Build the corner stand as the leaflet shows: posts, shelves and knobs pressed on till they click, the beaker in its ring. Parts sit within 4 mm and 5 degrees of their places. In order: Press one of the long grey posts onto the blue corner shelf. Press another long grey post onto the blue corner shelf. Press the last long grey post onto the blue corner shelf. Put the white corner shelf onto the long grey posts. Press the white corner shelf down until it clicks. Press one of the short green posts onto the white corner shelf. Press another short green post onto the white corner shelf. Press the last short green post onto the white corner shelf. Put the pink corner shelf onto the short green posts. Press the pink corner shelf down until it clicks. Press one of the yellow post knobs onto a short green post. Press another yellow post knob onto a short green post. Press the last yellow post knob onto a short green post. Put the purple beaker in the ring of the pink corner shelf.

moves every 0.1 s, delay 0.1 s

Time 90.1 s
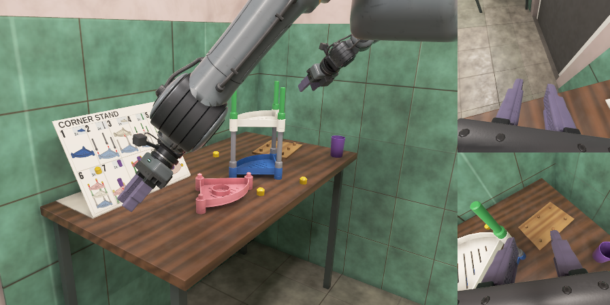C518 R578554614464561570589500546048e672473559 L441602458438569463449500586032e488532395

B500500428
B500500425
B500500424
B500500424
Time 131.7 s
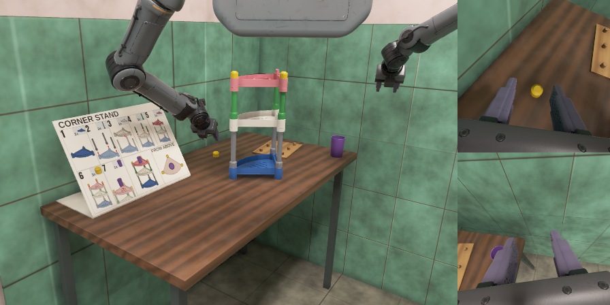C518 R650554616524561575595500470048e678473510 L483611632518563576597500477050e429530523

L510524508
L504512505
hold
hold
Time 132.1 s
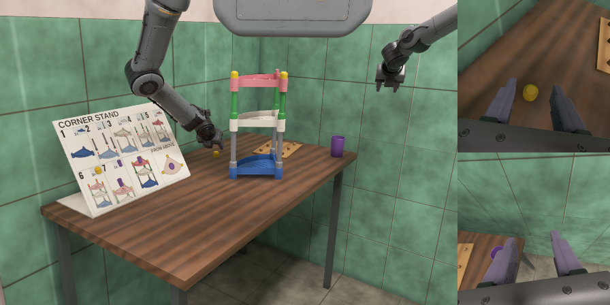C518 R650554616524561575595500470048e678473510 L487620635518562576597500477050e440535528

hold
L501511506
L502521511
L504520511
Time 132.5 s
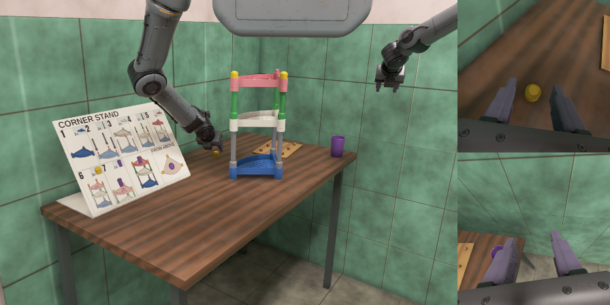C518 R650554616524562575595500470048e678473510 L486623637518562576597500477050e442535529

L502516507500500501500
L500509503
hold
hold
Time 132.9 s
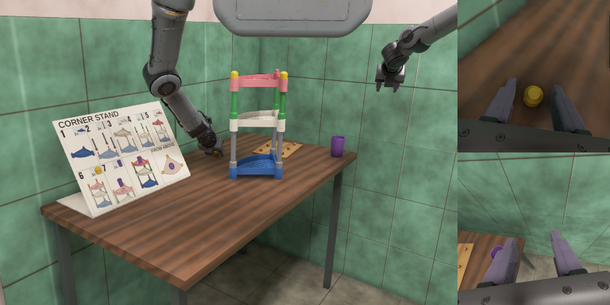C518 R650554616524561575595500470048e678473510 L487629640518562576597500477050e452536534

L500500500500500500460
L500500500500500500460
L500500500500500500460
hold
L500500500500500500463
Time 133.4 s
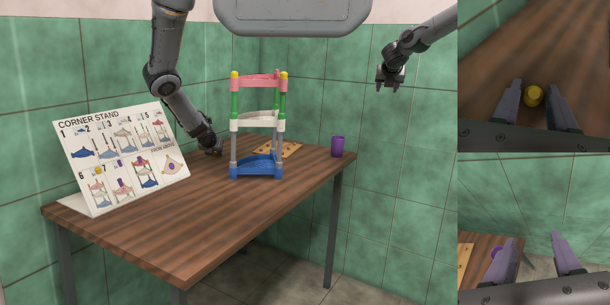C518 R650554616524562575595500470048e678473510 L487629640518562576597501477030e452536534

hold
hold
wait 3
L501484501
L502467501500502500500
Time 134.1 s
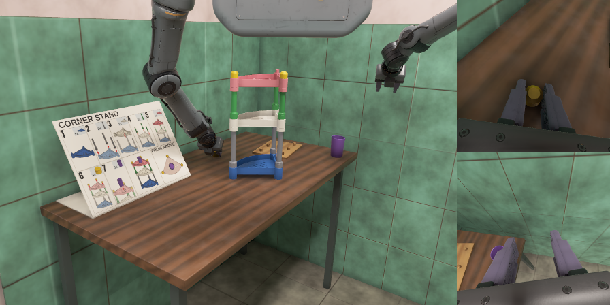C518 R650554616524562575595500470048e678473510 L487628640518562576597500477025e452536534

L503456501500503500500
L507451500500504500500
L512448500500505500500
L513448501500505499500
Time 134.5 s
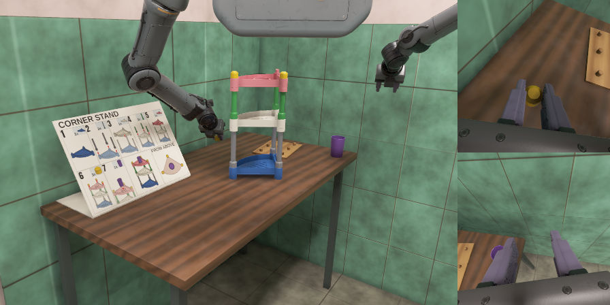C518 R650554616524562575595500470048e678473510 L490608640521562575596501472025e438531531

L514448502500505499500e481487502
L515448502500506500500e486487504
L517449501500506500500
L517449501500505500500
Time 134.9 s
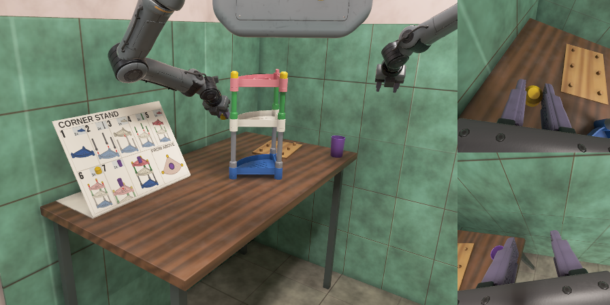C518 R650554616524561575595500470048e678473510 L496585640527562573594501465025e428525532

L518450500500505500500
L521451499499506500500
L523451497499506500500
L525453495500505500500
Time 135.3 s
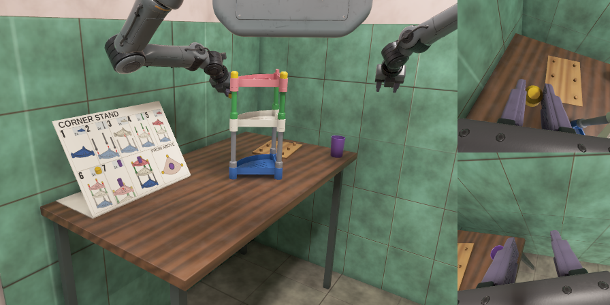C518 R650554616524562575595500470048e678473510 L505563640533562571590501457025e426519536

L528455492500504500500
L531458490
L534461487500501499500
L537465484
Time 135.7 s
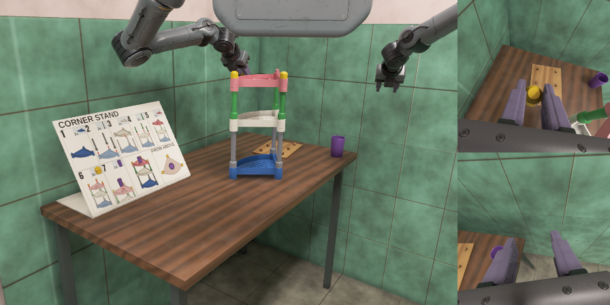C518 R650554616524561575595500470048e678473510 L518543636537562569588501453025e429516543

L539470481e530503518
L541475479500501501500
L543481477
L541488478
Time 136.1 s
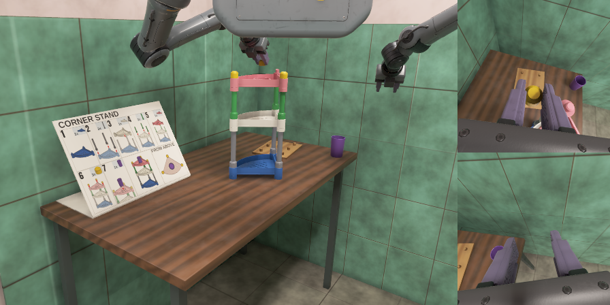C518 R650554616524562575595500470048e678473510 L535530628538562569588501452025e441516551

L531502483
L518513490
L507511495
hold
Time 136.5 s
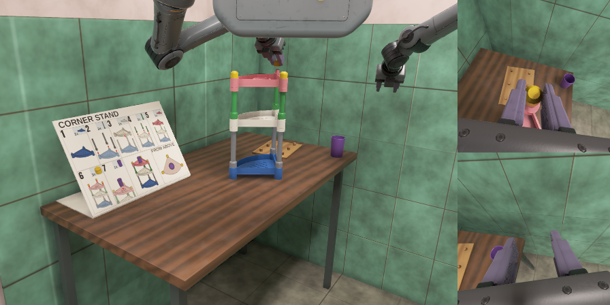C518 R650554616524562575595500470048e678473510 L547532622537562569588501452025e451518554

L500500500500501499500
hold
hold
L499503500
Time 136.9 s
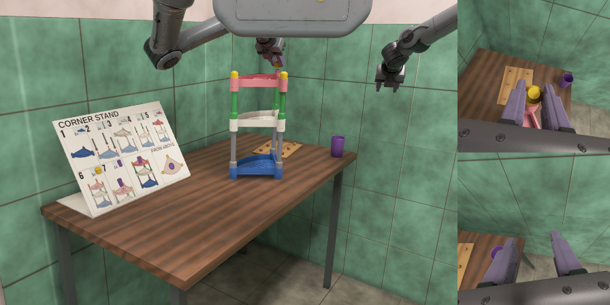C518 R650554616524562575595500470048e678473510 L547532621538562568587500451025e450518554

L499506499500500501500
L499508499
L500508500
L500508500
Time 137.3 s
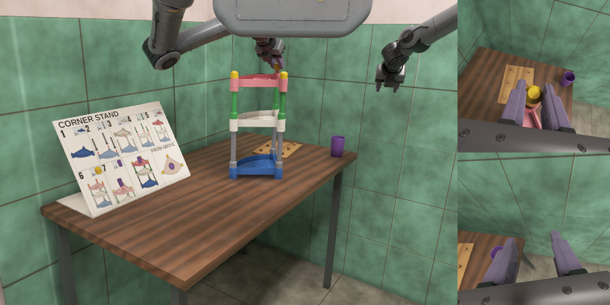C518 R650554616524562575595500470048e678473510 L547535621538562568587501451025e449518553

L500508500
L500508500
L500507500
L499509499
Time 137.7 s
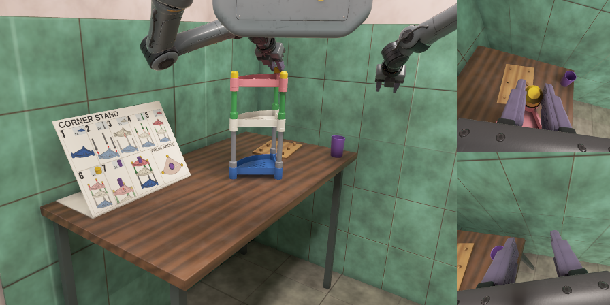C518 R650554616524561575595500470048e678473510 L547537621538562569587501451025e447518553

L499511499
L499507499
L500501499
hold
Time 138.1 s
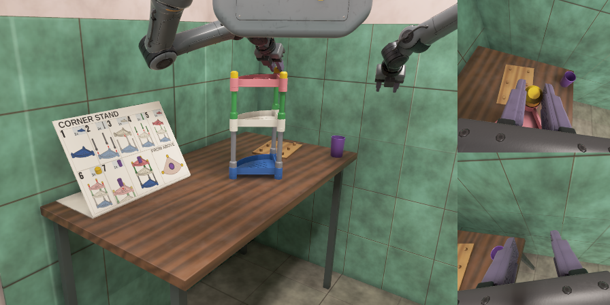C518 R650554616524561575595500470048e678473510 L547538621538562569587500451025e446518552

L499500500
hold
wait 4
L501500499
hold
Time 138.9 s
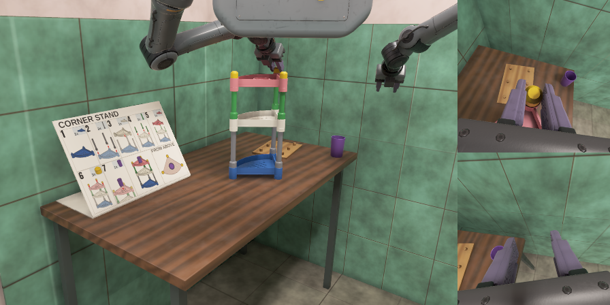C518 R650554616524561575595500470048e678473510 L547538621538562569587501451025e447518552

hold
hold
R493511505500499500538 L500500500499500500525
R486522512500498500500
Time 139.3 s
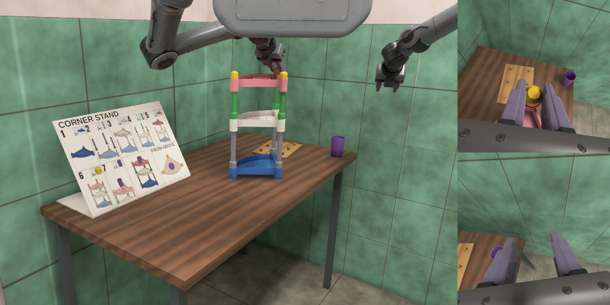C518 R650555616524561575595500470048e678473510 L547537621538562569587501451025e447518552

R480530517500497500500 L499500500
R478535519500496500500
R476538520500496500500
R475538520500496500500e478519534 L500498500
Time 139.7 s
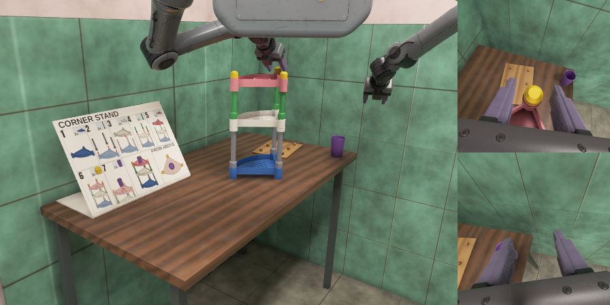C518 R641569624520562576597500475064e673479522 L547537621538562568587500451050e448518552

R475538520499496500500e475519533 L498485500500499500500e510503501
R476538520499496500500e473522530 L494471500499498500500e517503504
R476538520500497500500e471525527 L480469499499497501500e512500504
R475537520500497501500 L464475499499496501500e493490506
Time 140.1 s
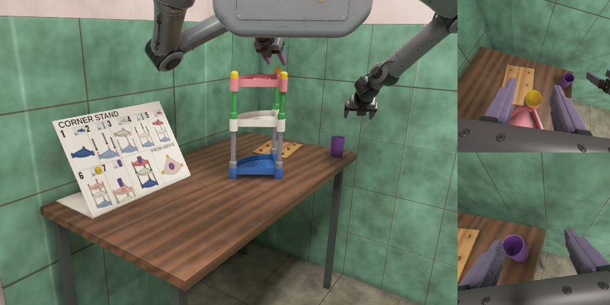C518 R630586632516562576598499480086e662488536 L545529621537563569588500453050e451519553

R475537519500496501500 L453492498498496501500e465481502
R478534518500496500500 L448508496498496501500e449482490
R483527514 L448517492498495501500e449493478
R488519509500498500500 L450520489498494500500
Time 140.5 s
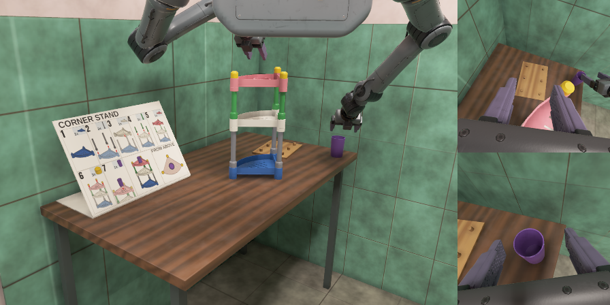C518 R619602641511563577599500486086e647499545 L524527619532565570591500458050e439513552

R495509504 L451521488499491500500
L451522486499487501500
R500500500 L452523484498486501500
L452523484499486500500
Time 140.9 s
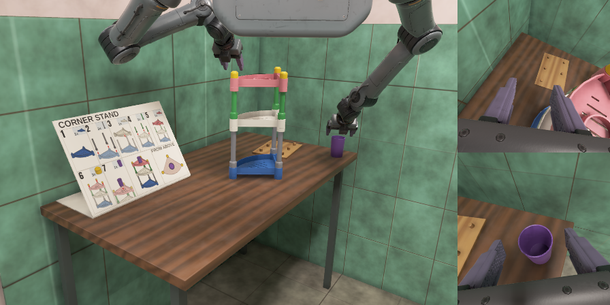C518 R617605642510562577599500487086e642504547 L503537612520566572596500473050e421513538

L451523484499486500500
L451523483499486501500
L452521484499487501500
L454518485499489500500
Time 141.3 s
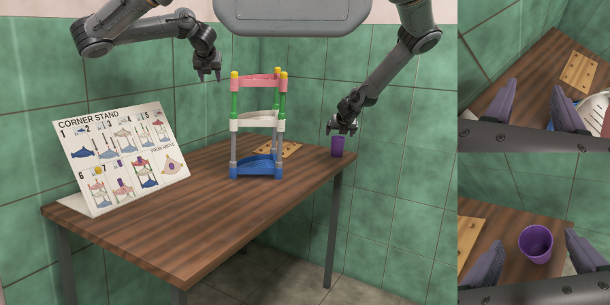C518 R617605642510562577599500487086e642504547 L481547605504568574600500494050e407508522

L461513489499491500500
L472509492499494500500
L486505496500497500500
hold
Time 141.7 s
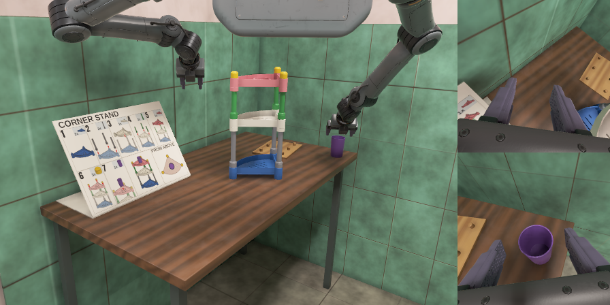C518 R617605642510562577599500487086e642504547 L466552600496569573600500506050e398497512

hold
hold
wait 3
R501500499
hold
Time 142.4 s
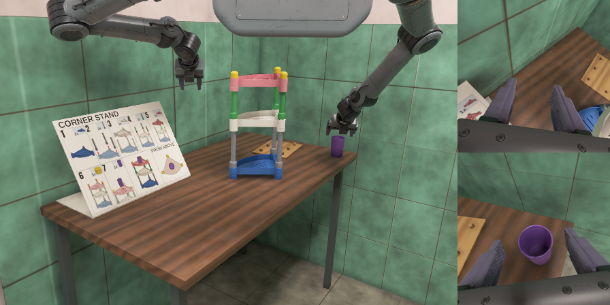C518 R617605642510562577599500487086e642504547 L466552600495568573600500506050e397496511

hold
hold
R500510505
R501520510
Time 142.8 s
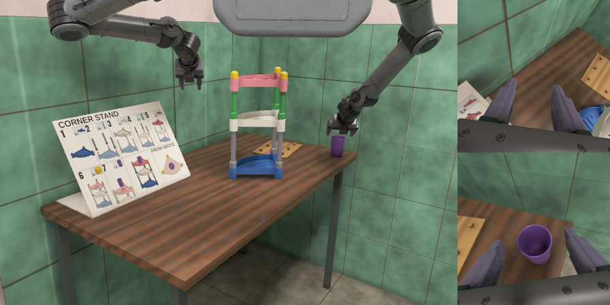C518 R618605642510562577599500487086e642504547 L466552600495568573600500506050e397496511

R500524511499501500500
R501523511
R501519509
R501515506
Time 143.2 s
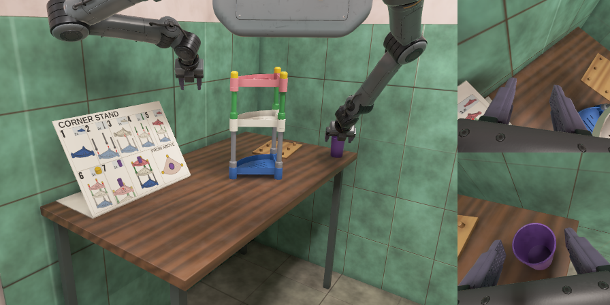C518 R618615647511563577599500486086e631512548 L466552600495568573600500506050e397496511

R501508503
hold
hold
R500500500500500500464
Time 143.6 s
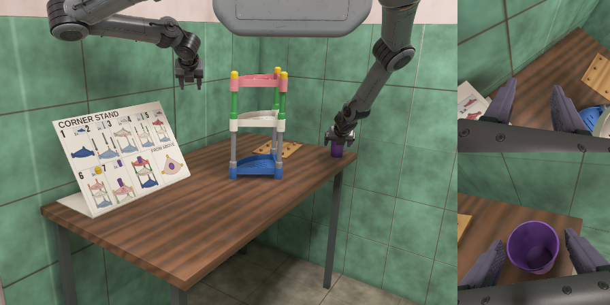C518 R618619649511563577599500486086e625516548 L466552600495568573600500506050e397496511

hold
hold
hold
hold
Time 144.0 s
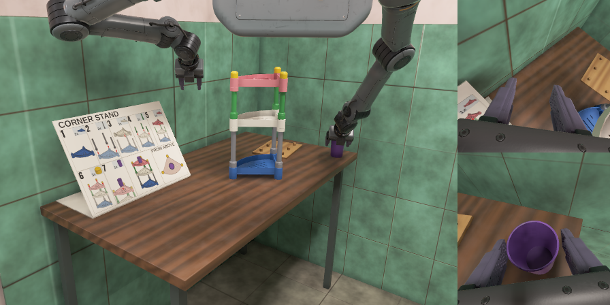C518 R618619649511563577599500486069e625516548 L466552600495568573600500506050e397496511

hold
hold
hold
R498485498
R494469495500499500500
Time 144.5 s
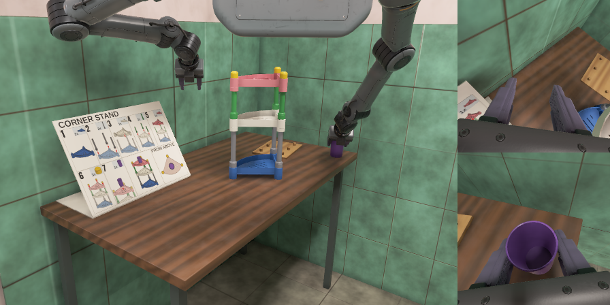C518 R618618648511563577599500486060e625516548 L466552600495568573600500506050e397496511

R490457493500497499500
R484453488500496500500
R480452486500495500500e533464497
R479452485500494500500e528466496
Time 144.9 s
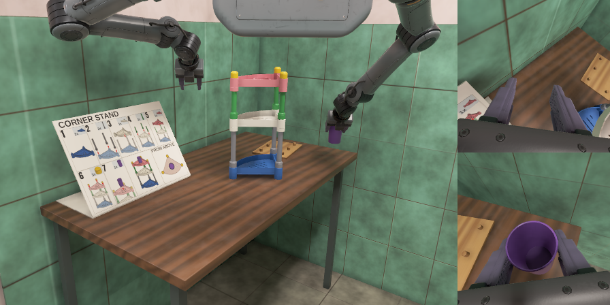C518 R612600644508563577600500491060e641502548 L466552600495568573600500506050e397496511

R478452485500495500500e524469494
R478453484500495500500
R477454484500495500500
R477454484500496500500
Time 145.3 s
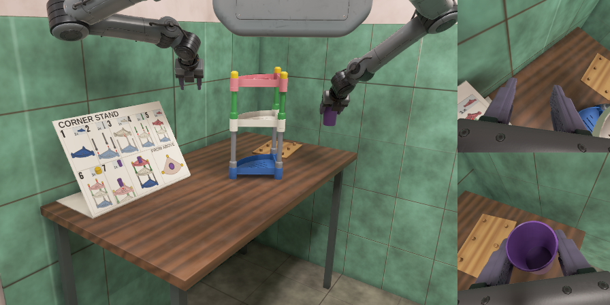C518 R603579637501563578600499499060e652489546 L466552600495568573600500506050e397496511

R475454484500496500500
R472456483500495500500
R470458483500495500500e503483500
R469459483500495500500e500483503
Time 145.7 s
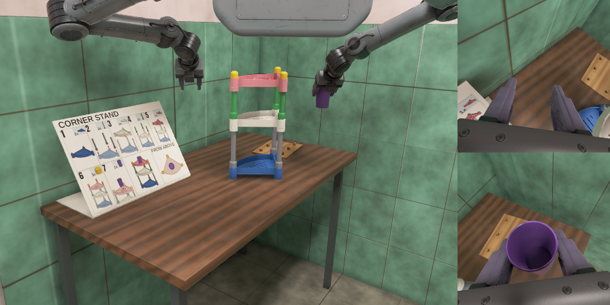C518 R591559629496563578600499505060e658480543 L466552600495568573600500506050e397496511

R466460483500494500500
R464462482500493500500
R462464481500493500500
R461466481499492500500
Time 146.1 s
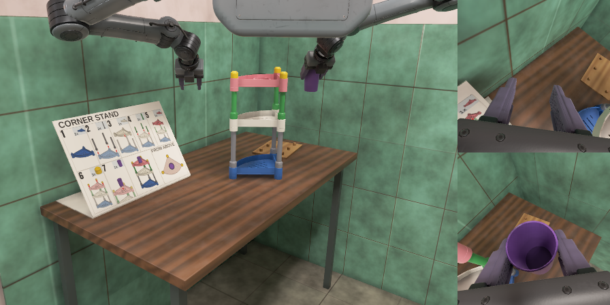C518 R577542620489563577599500515060e657474545 L466552600495568573600500506050e397496511

R459468481499492500500e481485519
R458469482500492500500e476482521
R457471481500492500500
R456474480500492500500
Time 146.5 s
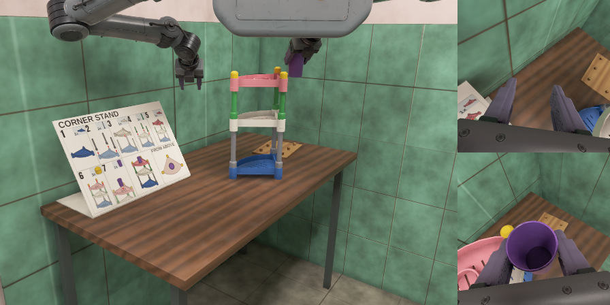C518 R559528612479563575596500527060e650468552 L466552600495568573600500506050e397496511

R454477480500491500500
R453481480500489499500
R454492479500488499500
R457504480500489500500
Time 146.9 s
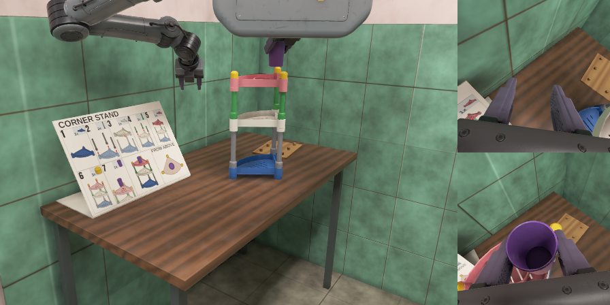C518 R539519602468563571591499541060e636462561 L466552600495568573600500506050e397497511

R471515487500491501500e489509506
R487520494500494500500e501514501
R497514498e504512499
hold
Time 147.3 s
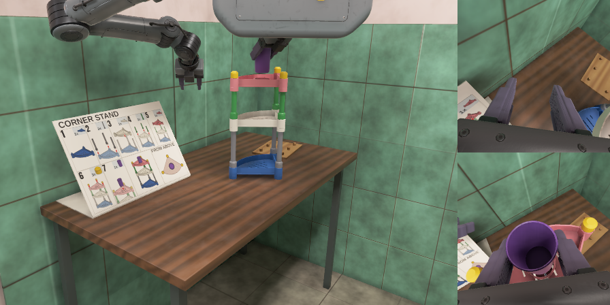C518 R528526597461563567586499552060e629466564 L466552600495568573600500506050e397497511

hold
hold
R501508500499500501500
R501515500
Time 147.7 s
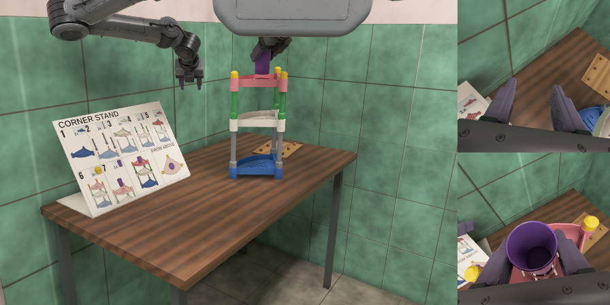C518 R528526597460563567586499552060e630467564 L466552600495568573600500506050e397496511

R501515500499499501500
R501511500
R500509501
R500509500
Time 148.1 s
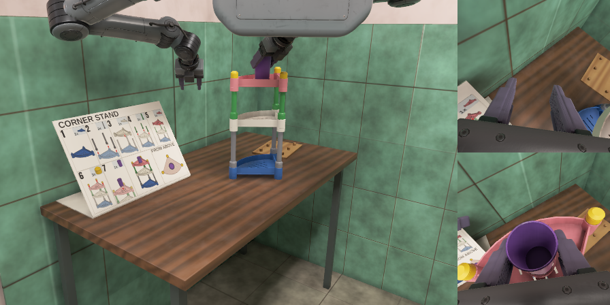C518 R529532597459564566585501552060e632471562 L466552600495568573600500506050e397496511

R500506500
hold
R500501500
hold
R500501500500500500526
hold
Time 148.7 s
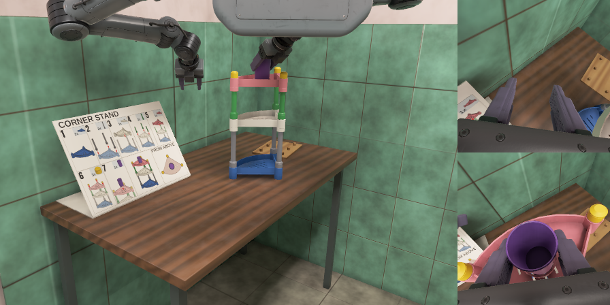C518 R528534597459563566585501552060e633473562 L466552600495568573600500506050e397496511

hold
hold
hold
hold
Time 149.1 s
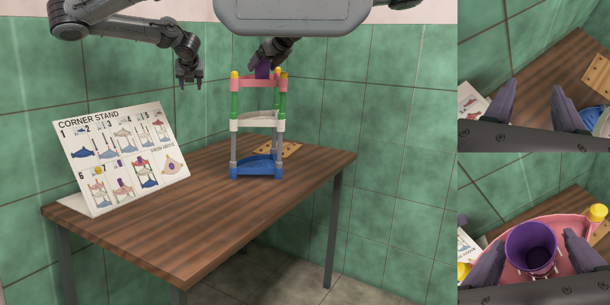C518 R528534597459563566585501552086e633473562 L466552600495568573600500506050e397496511

R500497500
R501483500
R502468499
R506456499499500499500e498467502
